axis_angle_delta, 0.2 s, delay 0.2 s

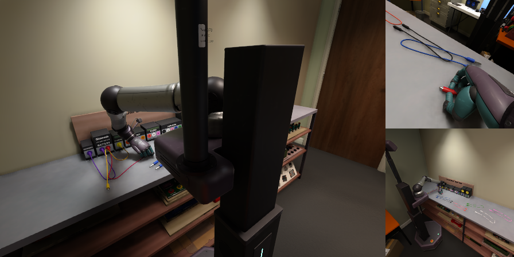R 541 56 -4, 10 -33 -94, -96 -28 0, 0, tips 18 35 105, 19 56 107, 7 44 64, -10 41 58, -21 40 52. Base. Camera -328 346 515, 76 -52 -38, -58 -82 -3

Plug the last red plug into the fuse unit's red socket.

position: 1.1 0.9 4.8; rotation: 0.15 -0.31 0.94 14.7; gripper: 0.0; thumb: 0.2 1.7 -0.9; index: 0.3 -1.5 -0.9; middle: 0.0 0.1 -0.3; ring: 0.0 0.1 -0.2; little: 0.0 0.1 -0.2
base: 0.0 0.0 0.0
